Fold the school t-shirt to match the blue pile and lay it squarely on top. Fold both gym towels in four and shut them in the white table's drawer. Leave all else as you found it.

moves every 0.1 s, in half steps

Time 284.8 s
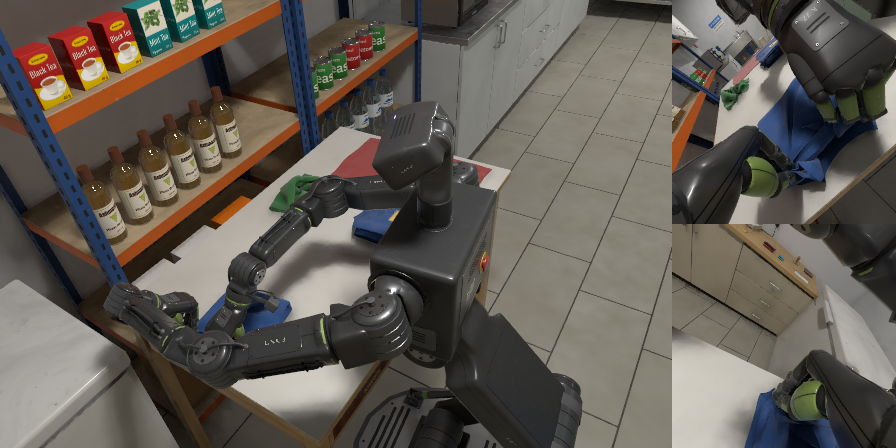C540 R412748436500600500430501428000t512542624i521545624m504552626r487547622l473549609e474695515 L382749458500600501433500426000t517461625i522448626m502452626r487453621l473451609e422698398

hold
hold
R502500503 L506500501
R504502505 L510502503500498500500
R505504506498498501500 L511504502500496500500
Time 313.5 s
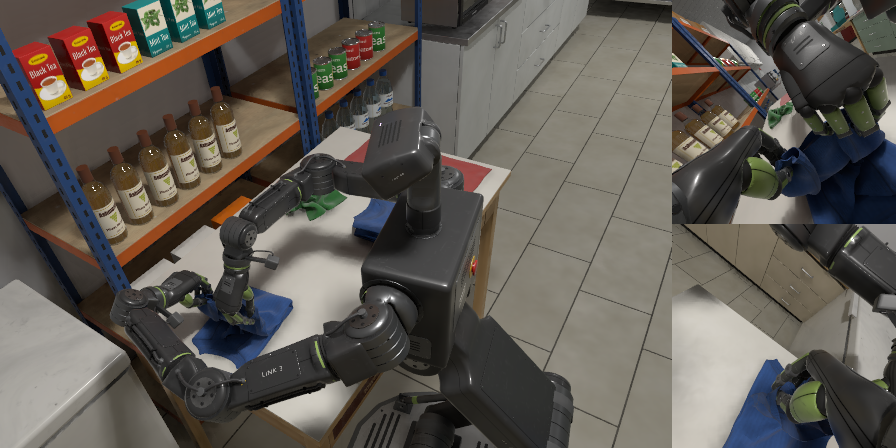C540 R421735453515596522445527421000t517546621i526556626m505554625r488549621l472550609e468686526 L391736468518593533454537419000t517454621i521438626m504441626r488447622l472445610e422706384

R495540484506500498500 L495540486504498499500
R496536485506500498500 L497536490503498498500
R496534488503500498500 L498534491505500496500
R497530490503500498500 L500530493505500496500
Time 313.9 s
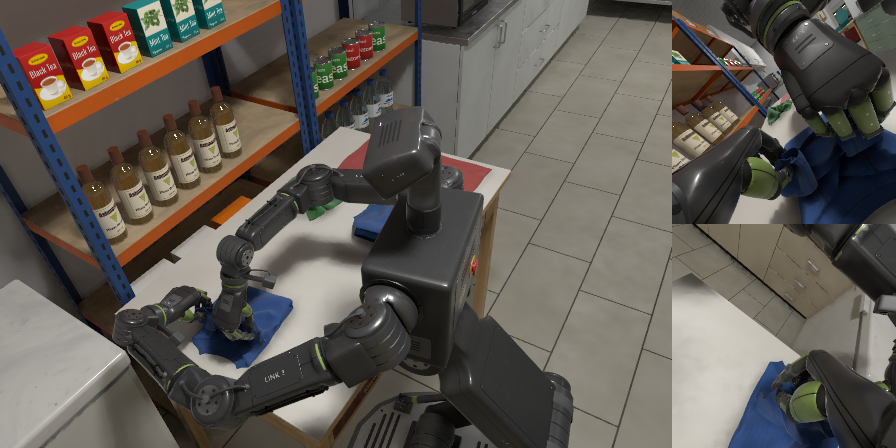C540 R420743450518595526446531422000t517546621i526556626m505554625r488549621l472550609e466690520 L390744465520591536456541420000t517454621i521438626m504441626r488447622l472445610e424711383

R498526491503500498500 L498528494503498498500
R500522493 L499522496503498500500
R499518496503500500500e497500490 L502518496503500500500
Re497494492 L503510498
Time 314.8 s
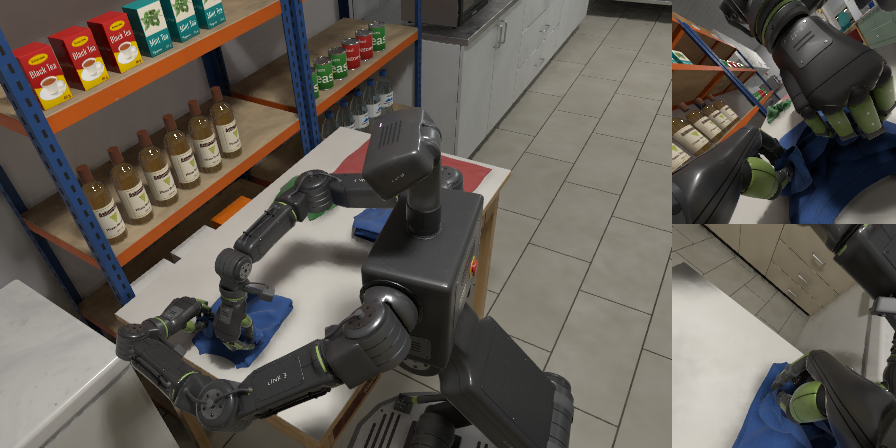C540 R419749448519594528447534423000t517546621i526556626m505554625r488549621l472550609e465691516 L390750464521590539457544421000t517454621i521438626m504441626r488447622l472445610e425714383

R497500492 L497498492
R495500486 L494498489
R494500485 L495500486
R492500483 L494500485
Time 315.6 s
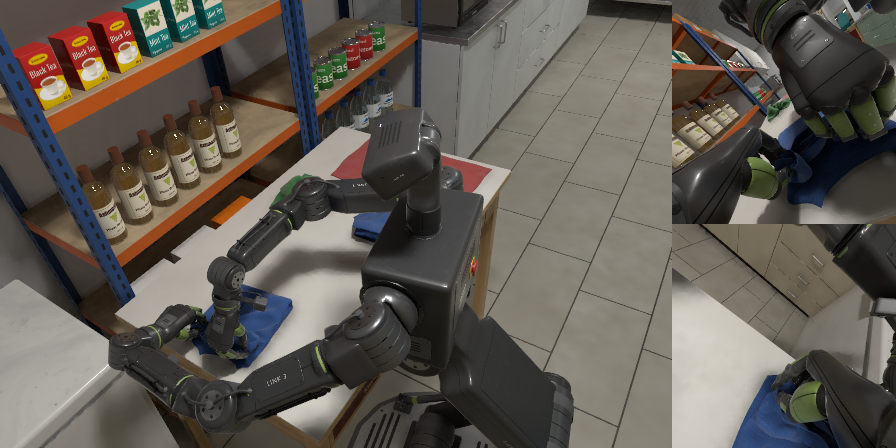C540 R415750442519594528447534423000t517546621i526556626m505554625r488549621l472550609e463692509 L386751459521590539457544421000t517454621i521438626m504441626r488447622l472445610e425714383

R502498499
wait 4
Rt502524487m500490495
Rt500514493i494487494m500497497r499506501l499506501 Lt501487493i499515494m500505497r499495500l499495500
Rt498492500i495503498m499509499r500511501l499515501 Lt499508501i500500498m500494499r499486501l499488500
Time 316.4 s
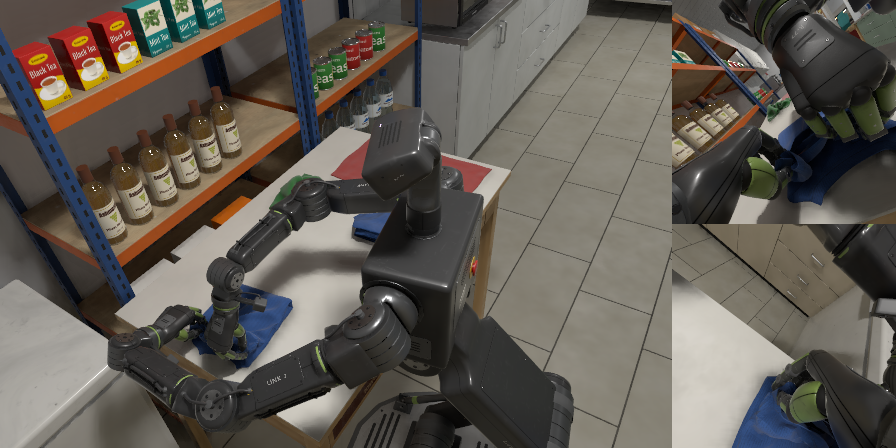C540 R415750442519594528447534422000t517546621i526556626m504554625r488550621l472551609e463692509 L386751459521590539457544421000t517454621i521438626m504441626r488446622l472445610e425714383

Rt498476503i496515500m500518500r500521501l500522500 Lt498523503i500490499m500487500r500482500l500484500
Rt499472503i498516499m500517500 Lt498526503i500488500m500487500r501488500
Rt500478503i499515501m500512501r500510499 Lt498522502i500489500r501491499l501491500
Rt500491501i499505500m500504500r500506499l501505500 Lt499509501i500496500m500497500l501494500
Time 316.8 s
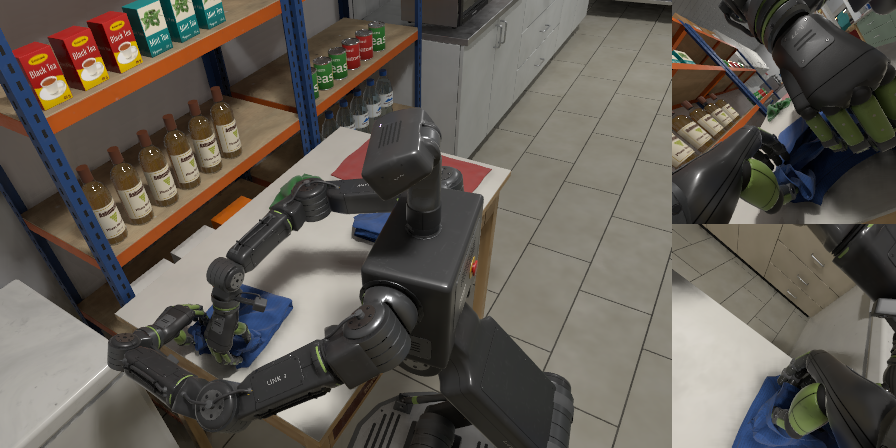C540 R415750442519594528447534422035t515522624i522572625m504572625r488570622l472572609e463692509 L386751459521590539457544421035t515478624i521428625m504427625r488430622l472429610e425714383

Rt500499500l501503500 Lt500502500
Lt500499500
hold
Lt500499500
R503496500 L503496500
R502496499 L502494499
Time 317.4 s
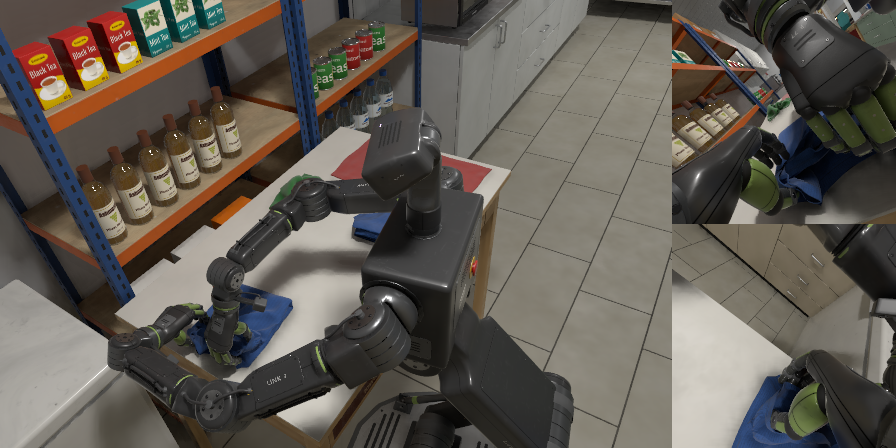C540 R415750442519594528447534423037t515521624i521573626m504573625r488573621l472575609e463692509 L386751459521590539457544421037t515479624i521427625m504427625r488426621l473425610e425714383

R502494499
R502494499 L502494499
R502494499 L502494499
R502492499 L502492499
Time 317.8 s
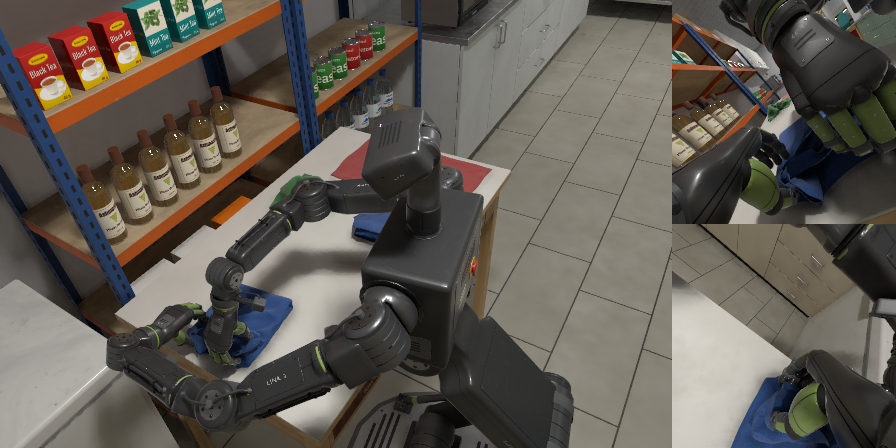C540 R415749441519594528447534422037t515521624i521573626m504573625r488573621l472575609e463692508 L386750458520590539457544421037t515479624i521427625m504427625r488426621l473425610e425713383

R500492500 L500490497
R499490498 L502488496
R499484496 L501484494
R499480496 L498480494
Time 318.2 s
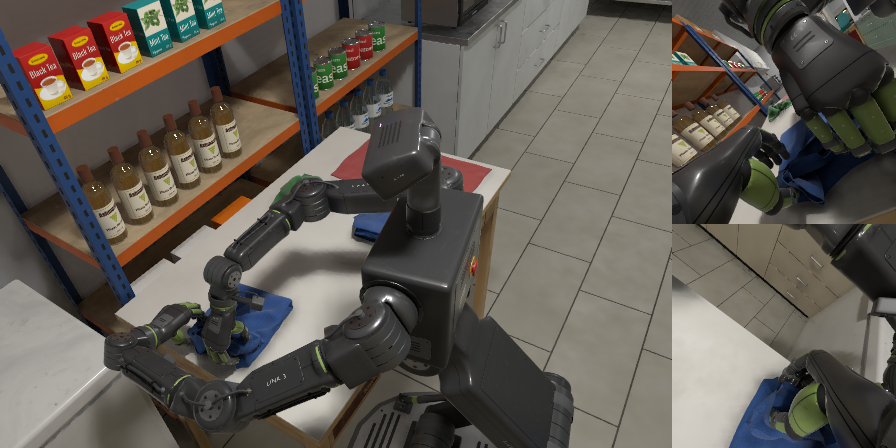C540 R414747441519594528447534422037t515521624i521573626m504573625r488573621l472575609e463691507 L385748457521590538457544421037t515479624i521427625m504427625r488426621l473425610e424712382

R499476496 L498476494
R500474497498500501500 L500474497498498501500
R504470502492502503500 L504470502492498503500e494478492
R507468510489502506500 L506468508486498505500
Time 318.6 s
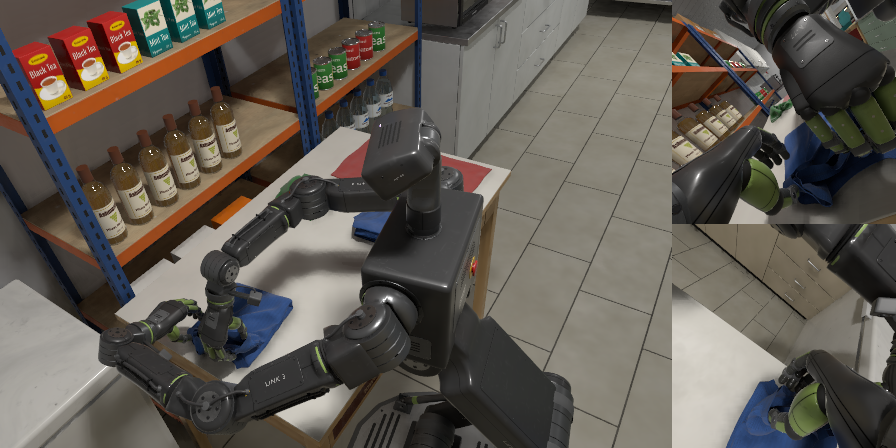C540 R414742440518595526446532422037t515521624i521573626m504573625r488573621l473575609e463688508 L385743456519591537457541420037t515479624i521427625m504427625r488426621l473425610e424710380

R509466516490502507500 L509464516485498506500
R510466517490502507500 L512464519486496508500
R512466519490502507500 L511466522488496507500
R511472522488504507500 L512472523488498507500
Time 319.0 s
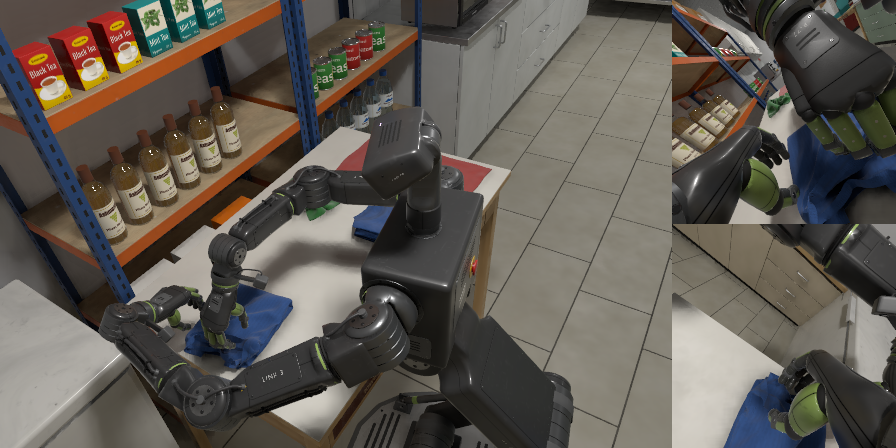C540 R415735443513597519443523421037t515521624i521573626m504573625r488573621l473575609e465687517 L386737460514595527457530415037t515479624i521427625m504427625r488426621l473425610e422705380

R514482525489504506500 L516480528488498507500
R517490530490502507500 L518488531486498505500
R523494538490502507500 L522490539486498505500
R529496548490502507500e531506564 L526492548488498507500
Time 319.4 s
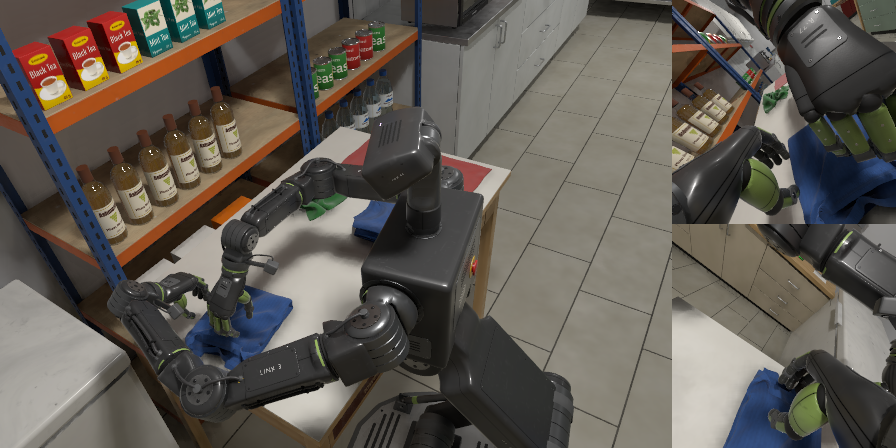C540 R418733449508599511441514421037t515521624i521573626m504573625r488573621l473575609e469689528 L389734466509598518457520412037t515479624i521427625m504427625r488426621l473425610e421702383

R533496558492502506500 L531494557488498507500
R537496565492502506500 L535494564488498507500
R539498568490502507500 L537496565488498507500e494482545
R542498569492502506500 L537494565489498506500
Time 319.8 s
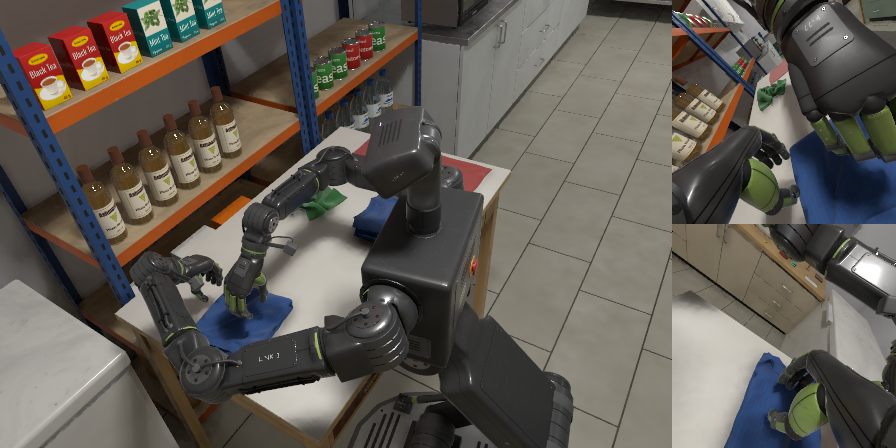C540 R425733462503600504439505421037t515521624i521573626m504573625r488573621l472575609e479691544 L396734478504600508457509410037t515479624i521427625m504427625r488426621l473425610e419699392

R539496566492502506500 L537496562489498506500
R536496561491502504500 L536496558488498507500
R531498552491502504500 L530496550488498507500
R527500542492502506500 L524498539489498506500
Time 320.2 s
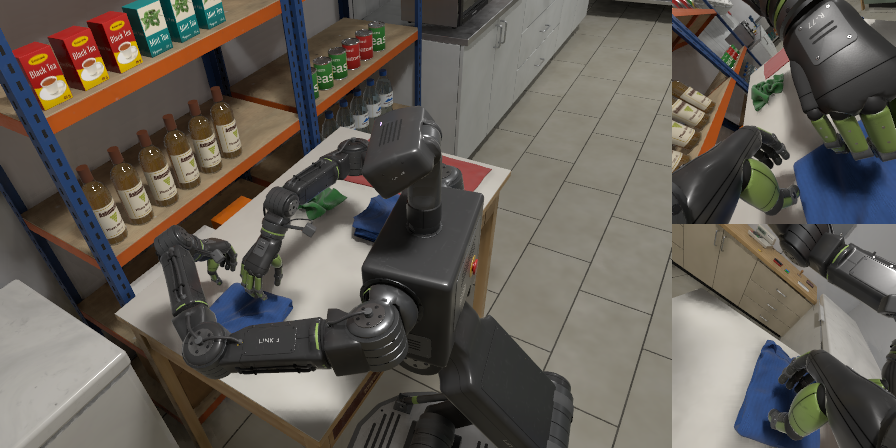C540 R433732475498600497438497422037t515521624i521573626m504573625r488573621l472575609e493694556 L402733491500600499459499409037t515479624i521427625m504427625r488426621l473425610e419695403

R521504532492502506500 L519504528491500504500
R514512522494502505500 L514510519492500503500
R511520514494500505500 L512518513494500502500
R507526510494500505500 L510524510497500502500
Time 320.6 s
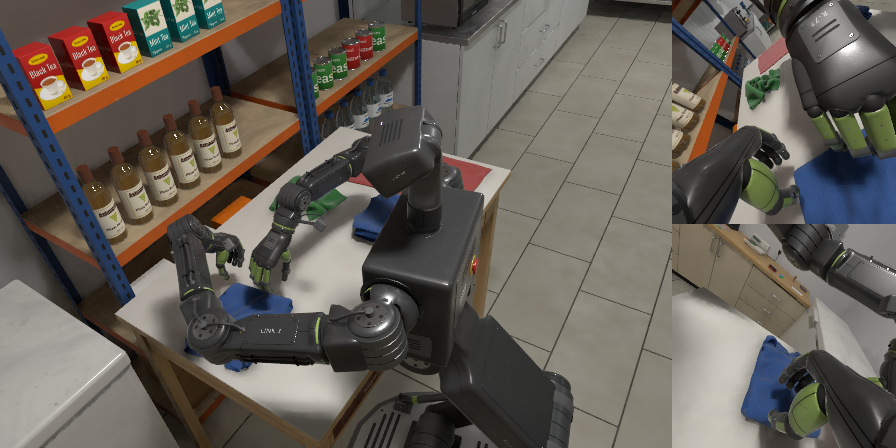C540 R436735480494599492437490423037t515521624i521573626m504573625r488573621l473575609e501697561 L405736496497600493459492409037t515479624i521427625m504427625r488426621l473425610e420695409

R505518504 L506518505
Re502496503
R502498499
L502496496500500500500
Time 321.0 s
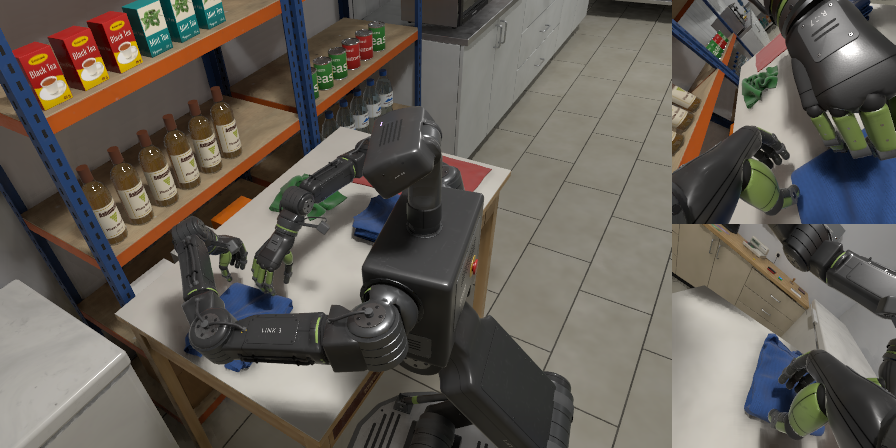C540 R436738481493599490437488423037t515521624i521573626m504573625r488573621l473575609e503698562 L406738497497600492459491409037t515479624i521427625m504427625r488426621l473425610e420696410

R502498499 L500498497
R502502499 L502504499
R502508499 L502508499
R500514497 L502514499
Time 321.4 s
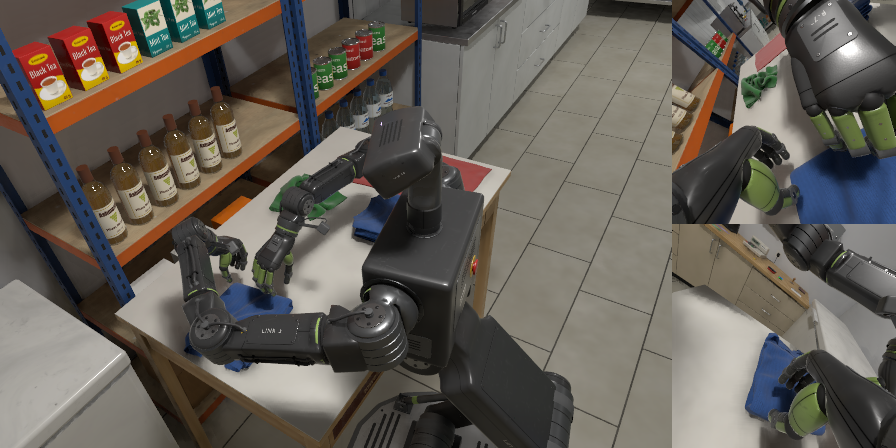C540 R436738481493599490437488423037t515521624i521573626m504573625r488573621l473575609e504698562 L406739496497600492459491409037t515479624i521427625m504427625r488426621l473425610e420696410

R500518497 L502518499
R502522499 L503522498
R502524499 L503522498e502506499
R502524499 L500524497
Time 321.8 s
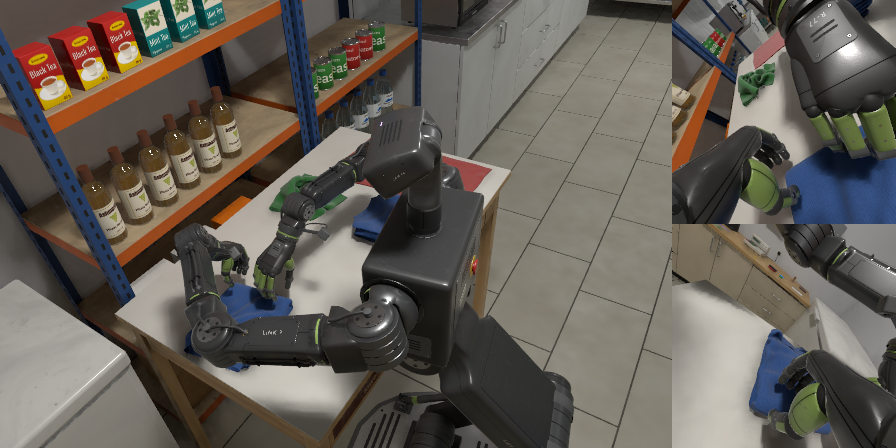C540 R436743481493599490437488423037t515521624i521573626m504573625r488573621l473575609e504701562 L406744496497600492459491409037t515479624i521427625m504427625r488426621l473425610e421698410

R502524499 L500524497
R502524499 L503526498
R502522499 L502522499
R502522499 L502520499
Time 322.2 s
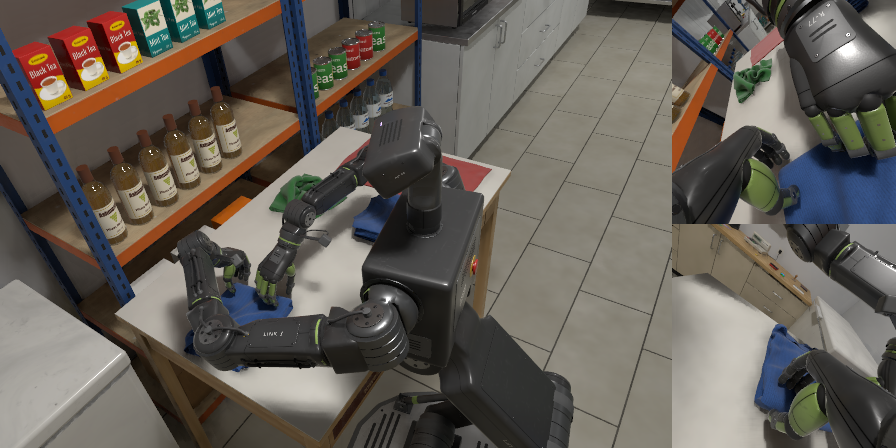C540 R436749481493599490437488423037t515521624i521573626m504573625r488573621l473575609e505704562 L406750496497600492459491409037t515479624i521427625m504427625r488426621l473425610e421701410

R500520500 L502518499
R502514499 L503516498
R502510499 L503512498
R502506499 L502506499
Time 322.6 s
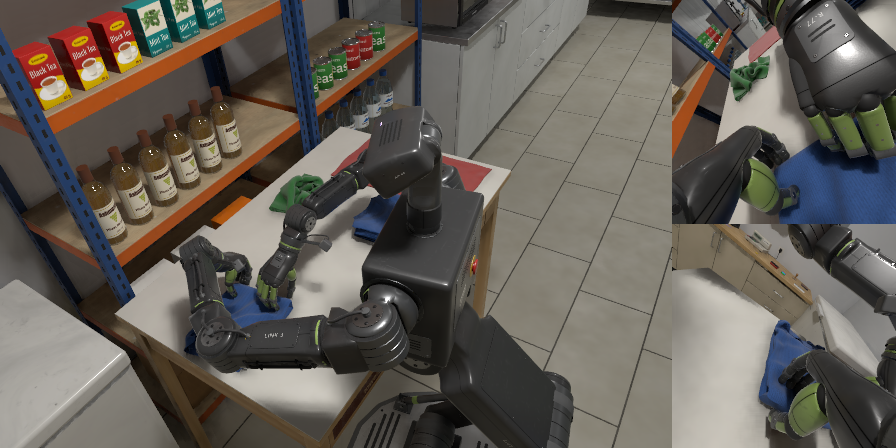C540 R436752481493599490437488423037t515521624i521573626m504573625r488573621l473575609e505706561 L406754496497600492459491409037t515479624i521427625m504427625r488426621l473425610e422703410

hold
hold
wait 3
R499496496 L500496497
L499496496
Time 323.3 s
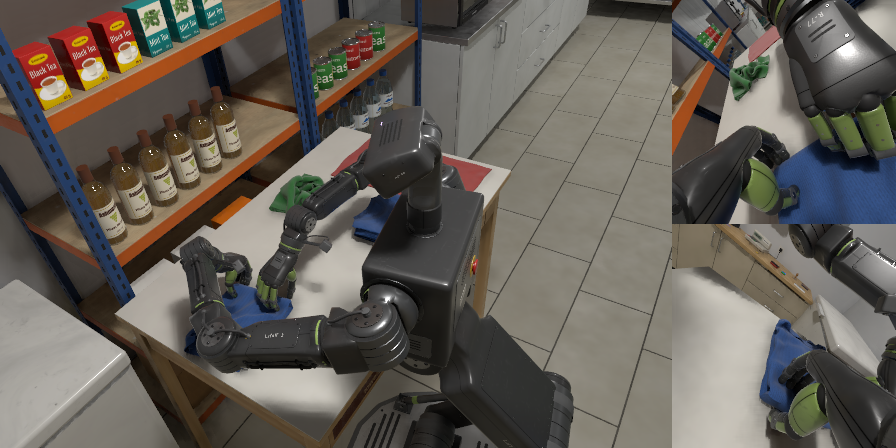C540 R436753481493599490437488423037t515521624i521573626m504573625r488573621l473575609e505706561 L406754496497600492459491409037t515479624i521427625m504427625r488426621l473425610e422703410

hold
hold
hold
R503500498 L503500498
R503504498 L503504498
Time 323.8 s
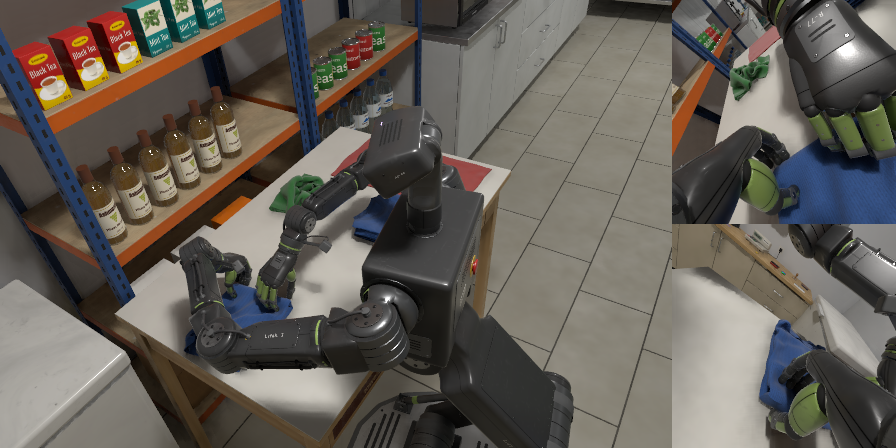C540 R436753481493599490437488423037t515521624i521573626m504573625r488573621l473575609e505706561 L406754496497600492459491409037t515479624i521427625m504427625r488426621l473425610e422703409

R502506499 L502506499
R502506499 L502506499
R500506497 L502506499
R500508497 L500506497
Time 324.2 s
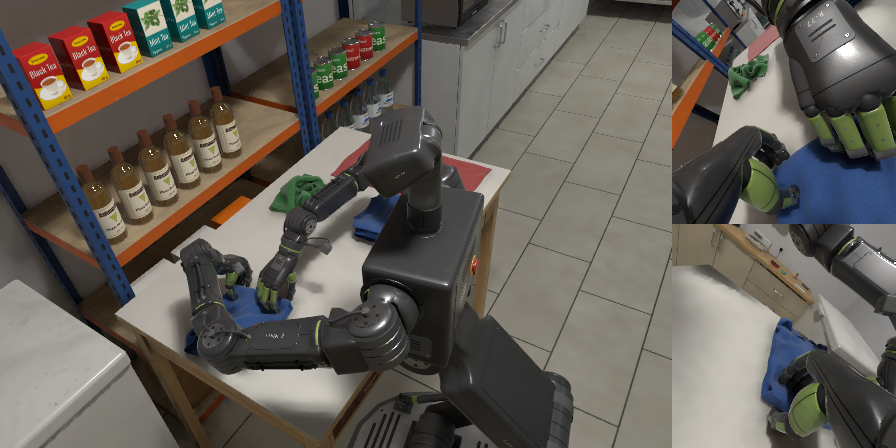C540 R436755481492599490437488423037t515521624i521573626m504573625r488573621l473575609e505707561 L406756496497600492459491409037t515479624i521427625m504427625r488426621l473425610e422704410

R502508499 L500506497
R502508499 L502504499
L502504499
R502506499502500499500m500501501
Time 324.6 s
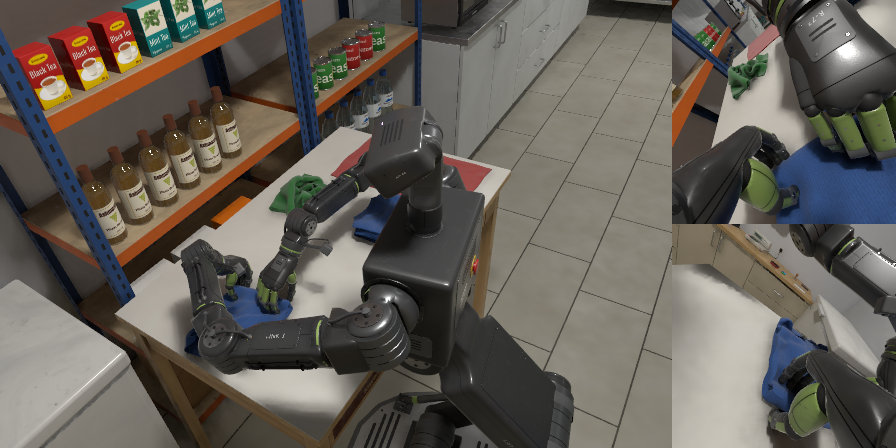C540 R436755481492599490437487423037t515521624i521572625m504572625r488573621l473575609e505707561 L406756496496600492459491409037t515479624i521427625m504427625r488426621l473425610e422704410

L500504497
hold
Rm500501501r500501501
Rt500500501
Li500501501
Ri501501500 Lt501500501
Rt500506500i500495500m500495500r500494500l500495500 L502504499t500496500i500505500m500505500r500504500l500503500
R503508500 Li500507500
R504508502t500507499i500495500m500495500r500494499l500495500 L503506500t500494500i500507500m500505500r500504500
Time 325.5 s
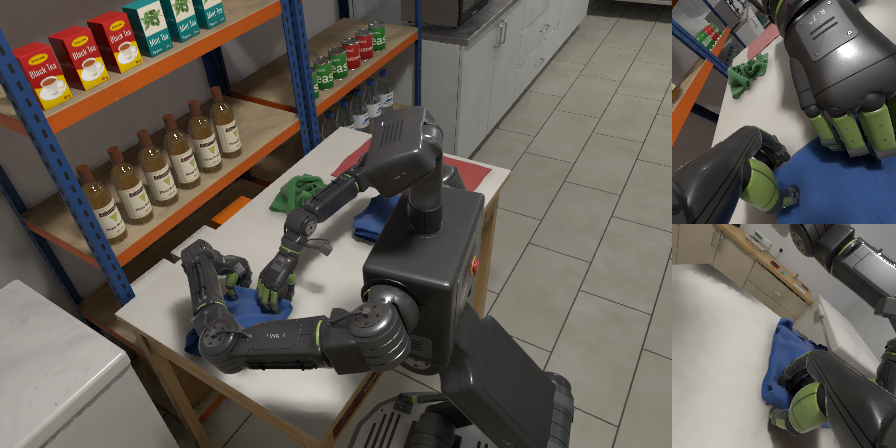C540 R436755481492599490437487423030t515525625i521570626m504569625r488569622l472571609e505707561 L406756496496600492459491409033t515479625i521432626m504431625r488430621l473427610e423704410

R505506504t500506500i500494500m500495500r500493499l500495500 Li500506500m500505500r500504500l500504500
R506506505t500505500i500494500m500495500l500495500 L504506502t500499500i500507500m500505500r500504500
R508508507i500494500m500495500r500495500l500495500 L504506502i500508500m500506500r500504500l500505500
Rt500505500i500492500m500495500r500495500l500495500 L505506504i500508499m500506499r500504500l500505500
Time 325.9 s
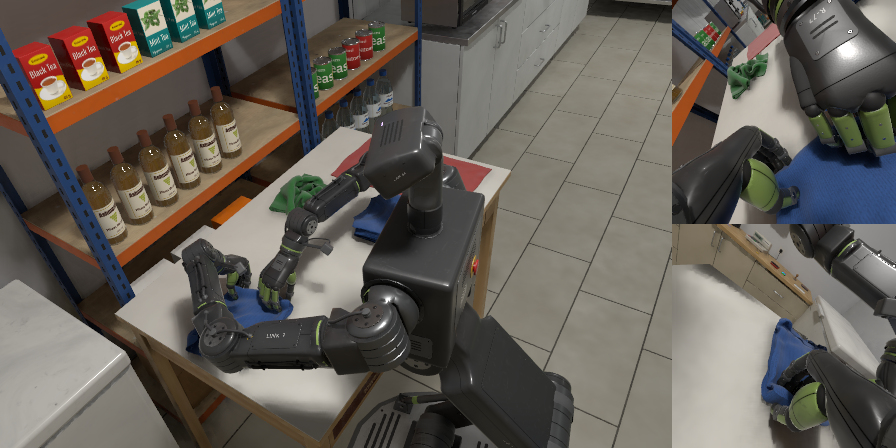C540 R436755481491599490437487423022t515529625i521567626m504566626r487563622l472565609e506707561 L407756497496600492459491409028t514481625i521439626m504437626r488434621l473432610e423704411

R506508505t500506500i500492499m500494500r500495500l500495500 L502506503i500509499m500506500r500504500l500506499
R508510507m500494500r500495500l500495500 L502506503i500508499m500505500r500504500l500506499
R508510507t500507499i500497498m500494499r500494500l500494500 Lm500505500r500504500l500506500
R509510506t501508499i500498499m500499499r500494500l500494500 L504506502i500507499m500506499r500504500
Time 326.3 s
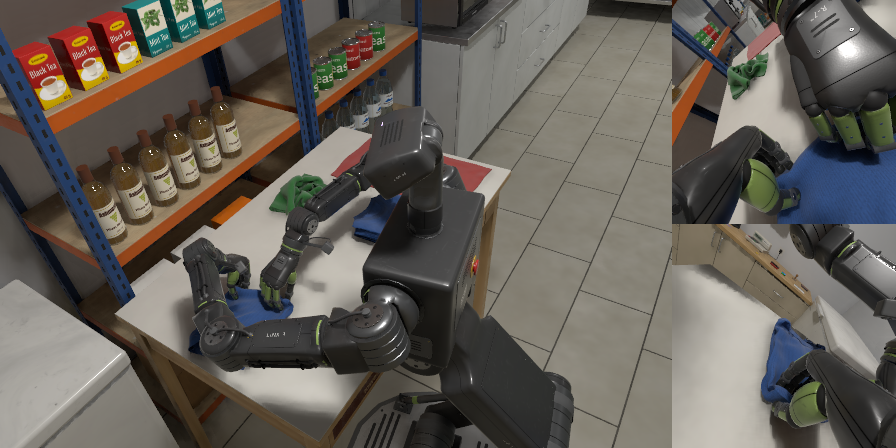C540 R436755482491599490437486423015t514533625i521563626m504562626r487558622l472558609e507707561 L407756498496600492459491409023t515483625i522446626m504443625r488439621l472439609e423704412

R509508506t501508499r500494499l500494500 L504506502i500506499m500505500r500504500l500504500
Ri500499500r500493499l501494500 L504506502i499506499m500505500r500504500l500506500
R505508504t501508499r500493499l501494500 Li499505498m500505500r500504500
Rt501506499m501500500r501493499l501495500 Lm500505500r500504500l500505500
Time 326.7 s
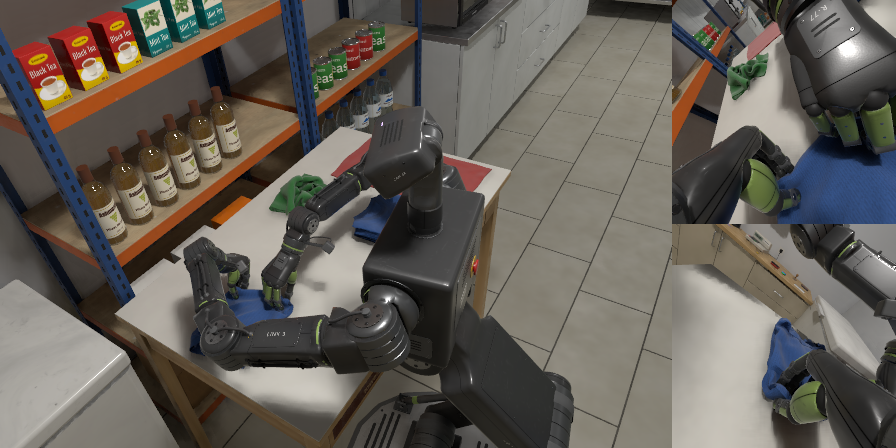C540 R437755483491599490437487423012t514537625i521565626m504563625r486555623l473551610e507707562 L407756498496600492459491409018t514484625i521451625m504449625r488444621l472445609e423704412

Rt502516495i499490497m500496499r501501499l500507500 Li500503499m500506500r500505500l500506500
Rt504528488i499482495m501492498l500508500 Lt502479496i499506498m501502498r500508500l500506500
Rt506537481i499478492m500490497 Lt503465491i498513495m501505496
Rm501490496r500498499 Lt505456485i498519491m501508495
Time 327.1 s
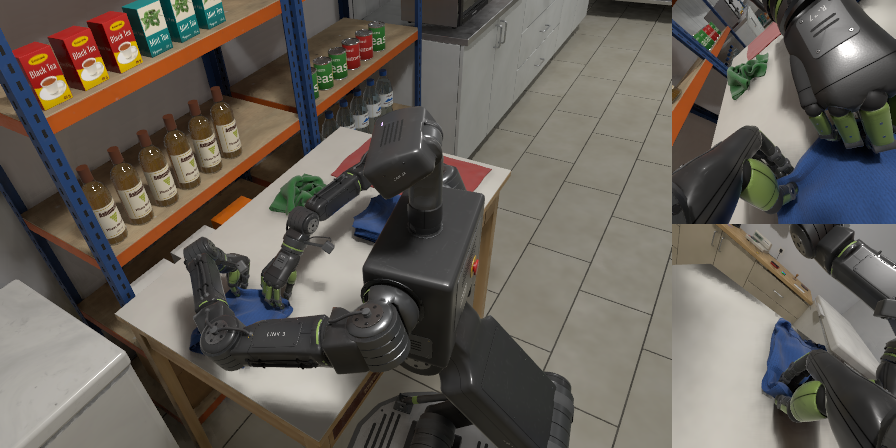C540 R437755483491599490437487423004t514542624i521561625m504562625r487558622l473558610e507707562 L407756498496600492459491409005t515473624i520453624m504452624r488452622l472451609e423704412

Rr501494497 Li498518491
Rl500499500 Lt504466486m501509496
Lt504465485m501510495
Lt504464485m500511495
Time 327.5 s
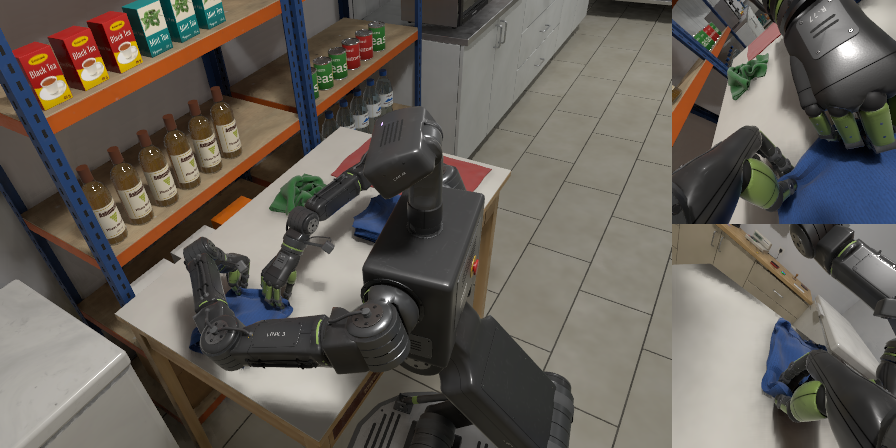C540 R437755483491599490437487423004t514542624i522561625m505561625r488557622l472557610e507707562 L407756498496600492459491409002t515471624i521453624m507453625r488453622l472451609e423704412

Rr500496498
hold
L502506499
R504502499 L500502497
R505496496 L501494494
R504488495 L500486493
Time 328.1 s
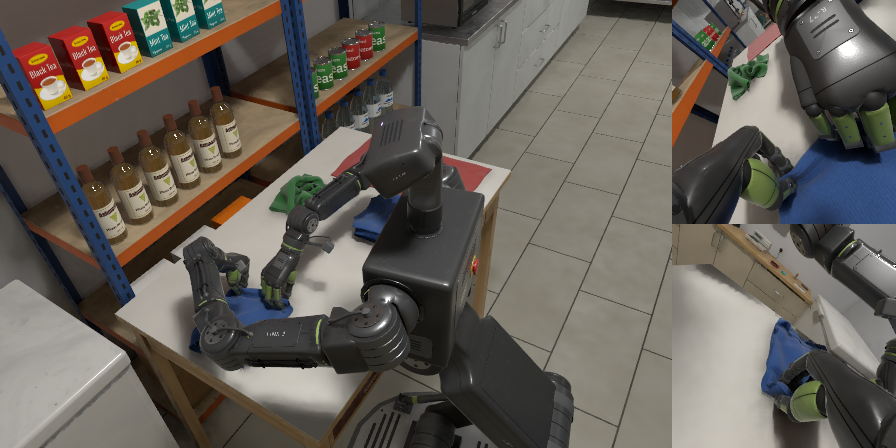C540 R437754483492599490437487423004t514542624i522561625m505561625r487557621l472557610e507706562 L407756498496600492459491409002t516470624i521453625m507452626r488453621l472451609e423704412

R501480492 L497480490
R500474490 L497472490
R497472490 L497470490
R497470490 L497470490
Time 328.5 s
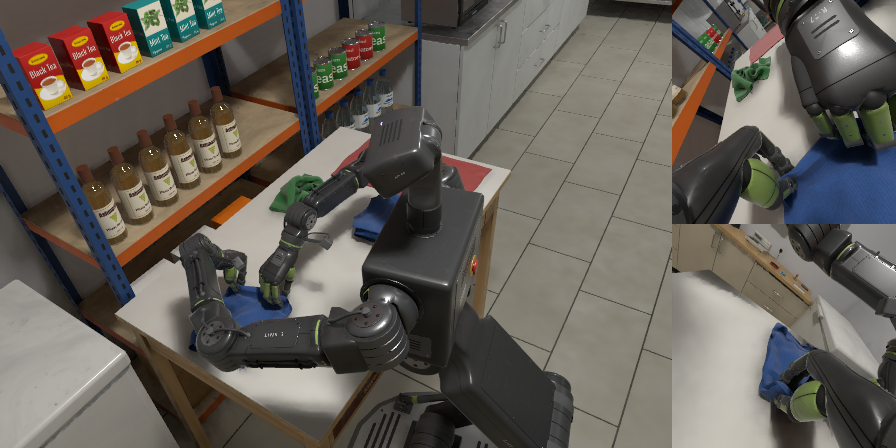C540 R436750481492599491437488423004t514542624i522561625m505561625r487557621l472557610e505705561 L406751497496600492459491409002t516469624i521453625m507452626r488453621l472451609e422702410

R497470490 L497470490
R498472491 L498472491
R498474491 L498474491
R497480492 L498480494
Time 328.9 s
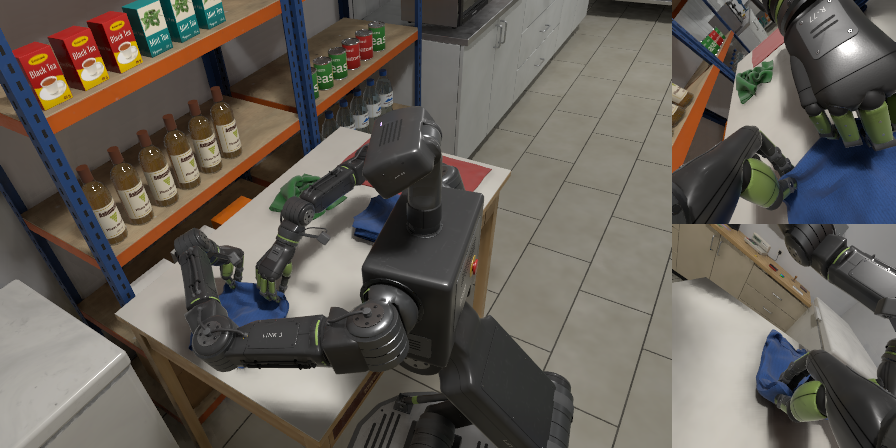C540 R436744480493599490437488423004t514542624i522561625m505561625r487557621l472557610e503702561 L405746495497600492459491409002t516469624i521453625m507452626r488453621l472451609e421700408

R498484494 L498484494
hold
hold
hold
hold
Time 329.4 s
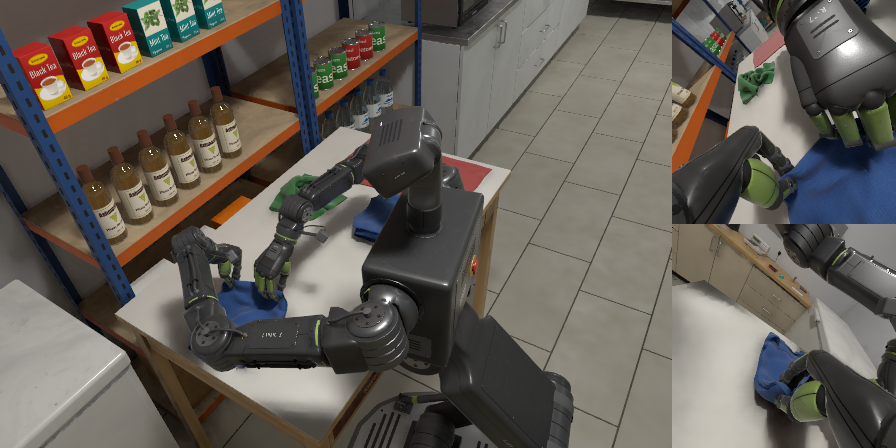C540 R435742479493599491437488423004t514542624i522561625m505561625r487557621l472557610e502702561 L405744494497600492459491409002t516469624i521453625m507452626r488453621l472451609e421699408

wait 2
L502496499
R502492499 L502492499
R502480499e500480500 L502480499e500478503
R502464499e500462500 L502464499e500460503
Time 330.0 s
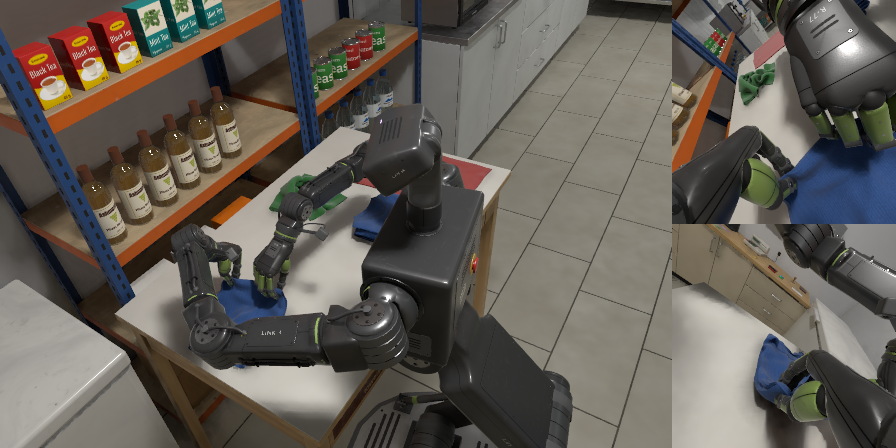C540 R435740479493599490437488423004t514542624i522561625m505561625r487557621l472557610e502700561 L405741494497600492459491409002t516469624i521453625m507452626r488453621l472451609e421697408

R502450499e500452500 L502448499e500450503
R502446499e498450501 L503444498e500452503
R502446499e498454501 L502446499e500454503
R503456498e500460500 L502456499e500460503
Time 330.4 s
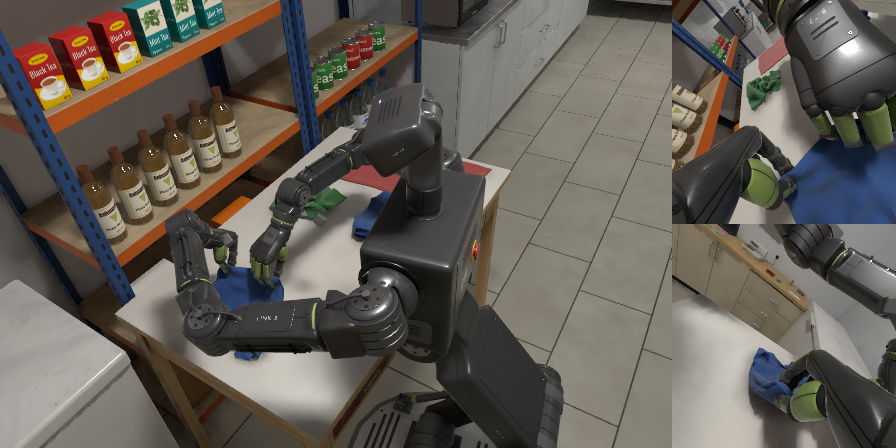C540 R435729479493599490437488423004t514542624i522561625m505561625r487557621l472557610e502689561 L405730495497600492459491409002t516469624i521453625m507452626r488453621l472451609e420687408

R503460498e500462500 L502462499e501462502
R502460499e499462498 L502460499e501462502
R502462499e499464498 L500460497e501462502
R502470499e500468497 L502470496e502468503
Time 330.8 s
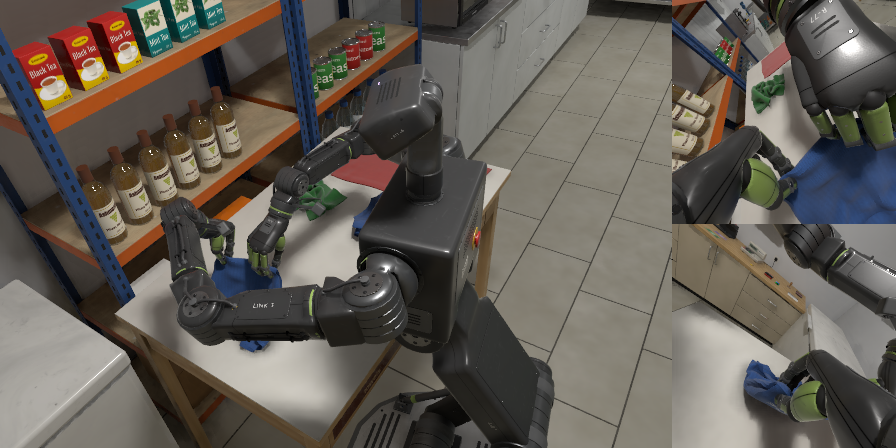C540 R435721479493599491437488423004t514542624i522561625m505561625r487557621l472557610e502681561 L405722494497600492459491409002t516469624i521453625m507452626r488453621l472451609e420678408

Re500480497 L503484498e502480503
hold
R503500498 L502500499
hold
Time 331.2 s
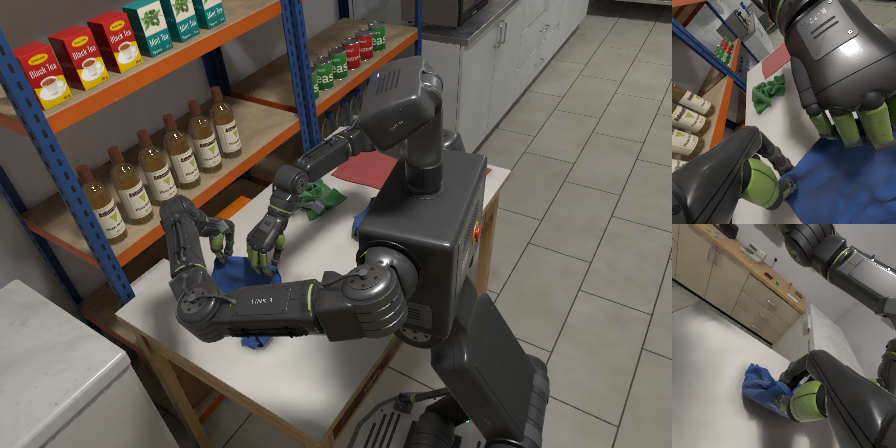C540 R435720479493599490437488423004t514542624i522561625m505561625r487556621l472557610e502679561 L405722494497600492459491409002t516469624i521453625m507452626r488453621l472451609e421676408

hold
hold
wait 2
R500492493 L500490493
R499486488 L499484488
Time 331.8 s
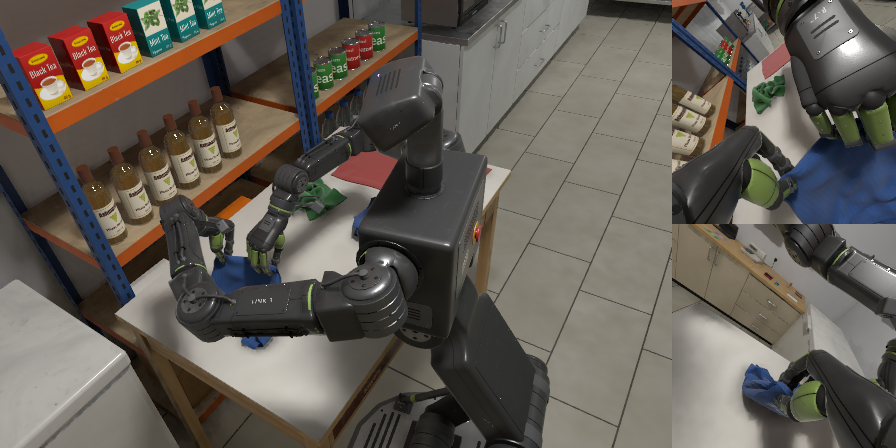C540 R435720479493599490437488423004t514542624i522561625m505561625r487556621l472557610e502679561 L405721494497600492459491409002t516469624i521453625m507452626r488453621l472451609e421676408

R496482485 L496480485
R495480484 L495480484
R494478482 L494478482
R494476482 L494476482
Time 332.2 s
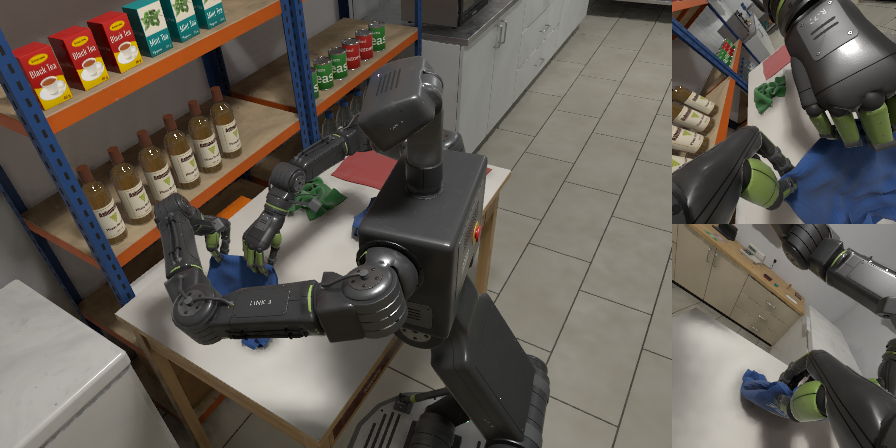C540 R434716476493599491437488423004t514542624i522561625m505561625r487556621l472557610e499677559 L403717491497600492459491409002t516469624i521453625m507452626r488453621l472451609e420674405

R494474482502500499500 L494474482503500500500
R494472482 L494472479
R493470480503500500500 L493470480502500499500
R494468482504498499500 L493466480503498498500
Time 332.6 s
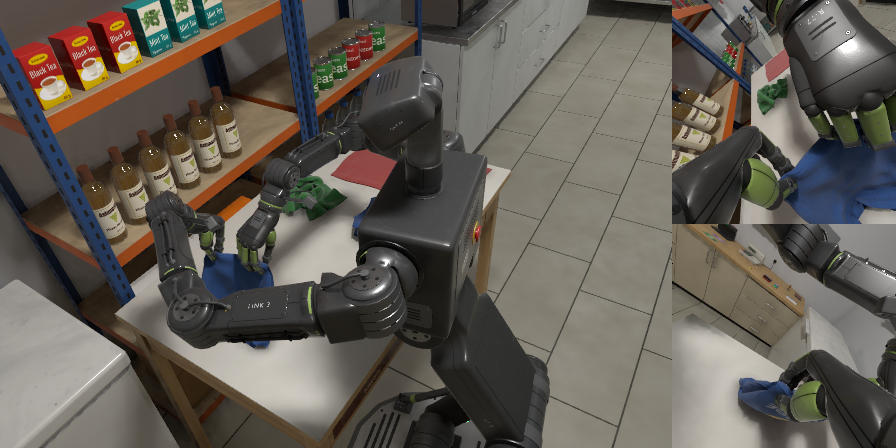C540 R432710472493599492437489423004t514542624i522561625m505561625r487556621l472557610e494674556 L402712487497600494459493409002t516469624i521453625m507452626r488453621l472451609e419672402

R494464485 L493464480503498498500
R494464485503500498500 L494464482503500498500
R494462485503500498500 L494464485504500499500
R495462486504498499500 L494462485504498499500
